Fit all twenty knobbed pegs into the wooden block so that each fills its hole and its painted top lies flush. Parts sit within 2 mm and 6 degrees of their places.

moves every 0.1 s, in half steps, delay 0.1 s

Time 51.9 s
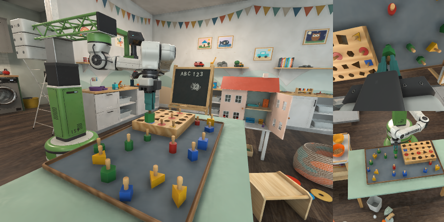C514 R479539410500600500456500410012e481492491

R571498579500498500500e503496574
R571500579e499496572
R568498580
R568498580
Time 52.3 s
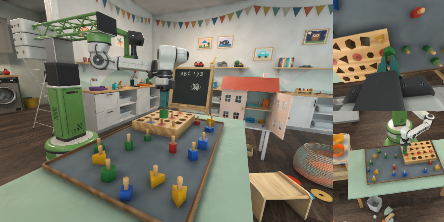C514 R495539427500600500457499410012e482491508

R570500581501498498500
R570504581e493498551
R567508577e491494550
R555520566
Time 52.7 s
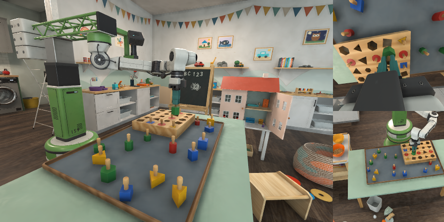C514 R510540444500600500458500409012e480492521

R541532550500498500500
R524536527
R509530509
R501522503
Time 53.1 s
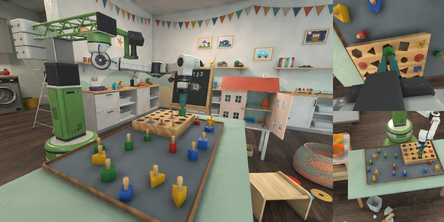C514 R519545455500600500459500409012e479494527

R500512500
R500504500
hold
hold
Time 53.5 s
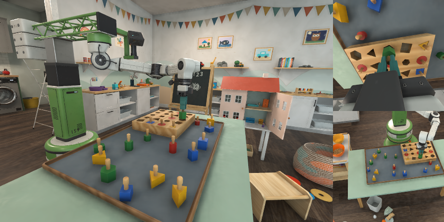C514 R520549455500600500458500409012e479496527

R498498499
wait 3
R500502500500498500500
R500506500
R500512500500498500500
